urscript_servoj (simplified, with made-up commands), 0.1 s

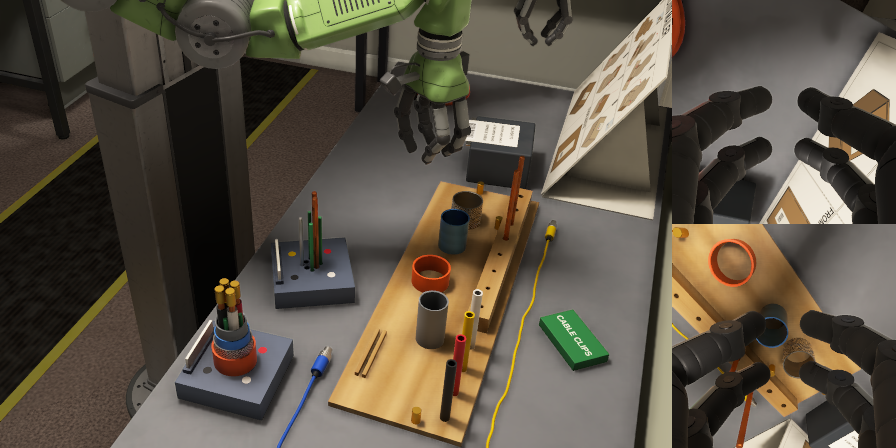R joints -31 -24 74 59 55 -142 -71, 406 1 1010, -1 -1 -100, -92 39 0, 20, tips 19 -18 146, 18 18 147, -18 18 147, -18 -18 147. L joints 54 38 -28 101 124 144 -76, 354 575 957, 0 -1 -100, 82 58 0, 15, tips 18 16 147, 18 -15 147, -18 -15 147, -18 15 147. Torso joints 843. Base. Camera 841 -903 1626, -44 66 -61, 83 55 0
right: servoj([-0.5476, -0.4266, 1.2968, 1.0366, 0.9601, -2.4730, -1.2357])
right: rq_move(215)
right: set_thumb([0.019, -0.018, 0.146])
right: set_index([0.018, 0.018, 0.147])
right: set_middle([-0.018, 0.018, 0.147])
right: set_ring([-0.018, -0.018, 0.147])
left: servoj([0.9469, 0.6546, -0.4800, 1.7558, 2.1576, 2.5086, -1.3222])
left: rq_move(225)
left: set_thumb([0.018, 0.016, 0.147])
left: set_index([0.018, -0.015, 0.147])
left: set_middle([-0.018, -0.015, 0.147])
left: set_ring([-0.018, 0.015, 0.147])
set_torso([0.843])
set_base([0.000, 0.000, 0.0000])

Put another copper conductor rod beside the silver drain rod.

right: servoj([-0.5800, -0.1966, 1.2084, 0.8718, 0.9053, -2.3985, -1.1575])
right: set_thumb([0.019, -0.019, 0.146])
right: set_index([0.018, 0.017, 0.147])
right: set_middle([-0.018, 0.017, 0.146])
left: servoj([0.9472, 0.6553, -0.4803, 1.7549, 2.1572, 2.5098, -1.3229])
left: rq_move(224)
left: set_thumb([0.018, 0.016, 0.146])
left: set_index([0.018, -0.016, 0.147])
left: set_middle([-0.018, -0.016, 0.147])
left: set_ring([-0.018, 0.016, 0.147])
